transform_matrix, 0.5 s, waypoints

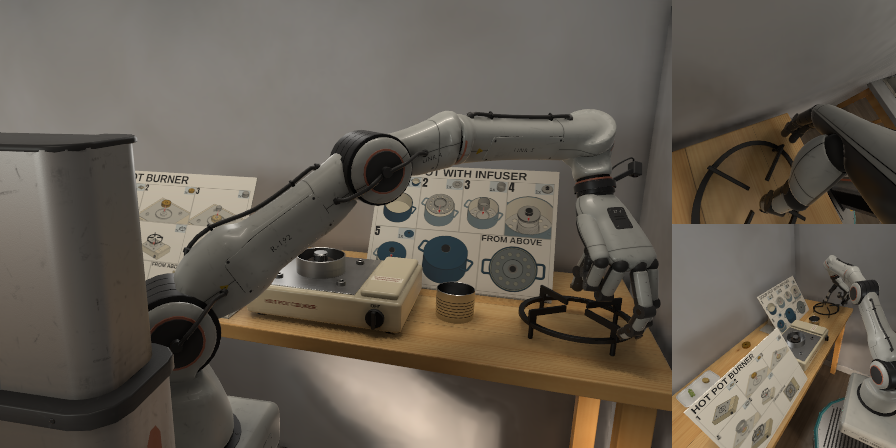R 409 -634 84, 22 12 -97, -85 -46 -25, 113, tips 21 -1 177, 34 134 178, 9 133 178, -14 58 87, -31 56 79. Base. Camera -534 -368 451, 94 22 -25, 22 -97 0
matrix: 0.475 -0.853 0.218 0.409 -0.880 -0.459 0.119 -0.634 -0.001 -0.248 -0.969 0.084; gripper: 0.113; thumb: 0.021 -0.001 0.177; index: 0.034 0.134 0.178; middle: 0.009 0.133 0.178; ring: -0.014 0.058 0.087; little: -0.031 0.056 0.079
base: 0.000 0.000 0.000

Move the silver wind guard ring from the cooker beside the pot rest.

matrix: 0.644 -0.751 0.148 0.436 -0.765 -0.631 0.128 -0.494 -0.003 -0.196 -0.981 0.141; gripper: 0.124; thumb: 0.022 -0.006 0.177; index: 0.034 0.139 0.178; middle: 0.009 0.139 0.178; ring: -0.014 0.057 0.093; little: -0.030 0.056 0.084
